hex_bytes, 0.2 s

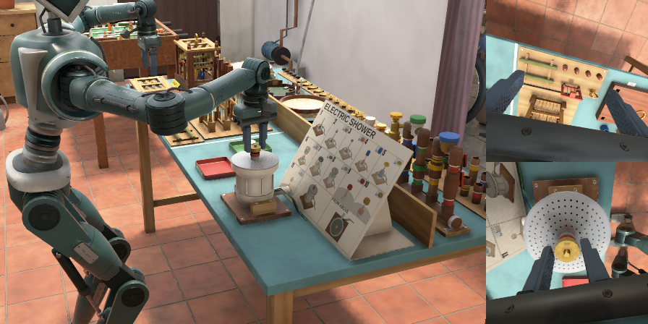R 31 604 1469, 0 100 1, -86 0 -52, 37. L -335 537 2042, 0 100 0, -39 0 92, 110. Base. Camera 791, 0 41 91, 100 0 0

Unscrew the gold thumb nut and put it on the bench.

8017FF8007F37F7D81AAD800800800800800800000800800800
